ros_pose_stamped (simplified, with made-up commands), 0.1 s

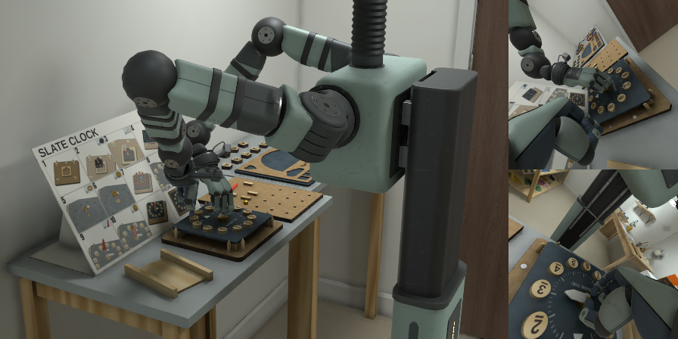R 407 -24 56, -1 -1 -100, -87 49 0, 2, tips 15 29 90, 15 51 91, 5 37 62, -8 34 55. L 405 112 111, 0 0 -100, -42 91 0, 0, tips 18 -37 67, 14 -40 105, 5 -36 62, -8 -34 55. Base. Camera -424 1337 741, 45 -83 -34, -88 -48 0
right_pose: {position: {x: 0.4072, y: -0.0237, z: 0.0556}, orientation: {x: 0.504, y: -0.864, z: 0.001, w: 0.005}}
right_gripper: {position: 0.0022}
right_thumb: {thumb_x: 0.0148, thumb_y: 0.0289, thumb_z: 0.0900}
right_index: {index_x: 0.0154, index_y: 0.0508, index_z: 0.0913}
right_middle: {middle_x: 0.0055, middle_y: 0.0366, middle_z: 0.0616}
right_ring: {ring_x: -0.0083, ring_y: 0.0338, ring_z: 0.0552}
left_pose: {position: {x: 0.4052, y: 0.1124, z: 0.1105}, orientation: {x: -0.216, y: 0.976, z: 0.002, w: 0.002}}
left_gripper: {position: 0.0000}
left_thumb: {thumb_x: 0.0180, thumb_y: -0.0372, thumb_z: 0.0673}
left_index: {index_x: 0.0144, index_y: -0.0401, index_z: 0.1046}
left_middle: {middle_x: 0.0047, middle_y: -0.0362, middle_z: 0.0624}
left_ring: {ring_x: -0.0081, ring_y: -0.0339, ring_z: 0.0552}
base: {forward: 0.0000, left: 0.0000, turn_left: 0.000}

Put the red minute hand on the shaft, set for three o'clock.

right_pose: {position: {x: 0.4064, y: -0.0237, z: 0.0670}, orientation: {x: 0.493, y: -0.870, z: 0.001, w: 0.006}}
right_gripper: {position: 0.0055}
right_thumb: {thumb_x: 0.0150, thumb_y: 0.0265, thumb_z: 0.0909}
right_index: {index_x: 0.0150, index_y: 0.0526, index_z: 0.0923}
right_middle: {middle_x: 0.0055, middle_y: 0.0366, middle_z: 0.0626}
right_ring: {ring_x: -0.0083, ring_y: 0.0339, ring_z: 0.0559}
left_pose: {position: {x: 0.4045, y: 0.1126, z: 0.1106}, orientation: {x: -0.216, y: 0.976, z: 0.002, w: 0.003}}
left_thumb: {thumb_x: 0.0180, thumb_y: -0.0373, thumb_z: 0.0673}
left_index: {index_x: 0.0142, index_y: -0.0401, index_z: 0.1048}
left_ring: {ring_x: -0.0082, ring_y: -0.0335, ring_z: 0.0556}
base: {forward: -0.0001, left: 0.0000, turn_left: 0.000}
